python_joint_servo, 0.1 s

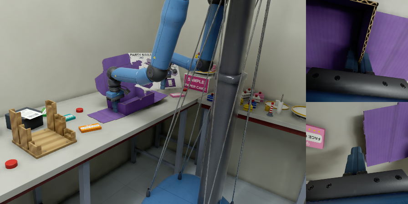R joints 16 -1 97 8 -98 -12, 417 -282 78, 1 14 -99, 6 99 14, 0. L joints -8 7 77 6 -84 1, 466 137 16, -1 -10 -99, 12 99 -10, 6. Torso joints 762. Camera -442 1144 559, 51 -79 -34, -82 -56 6
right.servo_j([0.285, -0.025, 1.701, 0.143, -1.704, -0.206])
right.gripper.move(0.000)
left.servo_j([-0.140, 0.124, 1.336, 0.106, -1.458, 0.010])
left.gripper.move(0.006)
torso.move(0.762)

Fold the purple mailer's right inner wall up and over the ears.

right.servo_j([0.280, -0.021, 1.581, 0.136, -1.586, -0.165])
left.servo_j([-0.135, 0.124, 1.332, 0.115, -1.453, 0.003])
left.gripper.move(0.000)
